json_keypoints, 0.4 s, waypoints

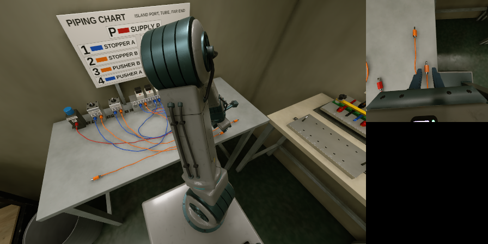R 327 -257 60, 2 -42 -91, -100 -6 1, 25. Base. Head -24 49. Camera -5 118 638, 60 -27 -76, -41 -91 0
{"arm": {"points": [324.6, -207.2, 169.2, 349.3, -255.8, 59.9, 304.1, -258.7, 60.4]}, "base": [0.0, 0.0, 0.000], "head": [-0.421, 0.859]}

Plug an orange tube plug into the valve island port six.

{"arm": {"points": [327.9, -211.2, 123.6, 351.7, -261.0, 14.6, 306.4, -262.3, 14.7]}, "base": [-0.1, 0.0, 0.000]}
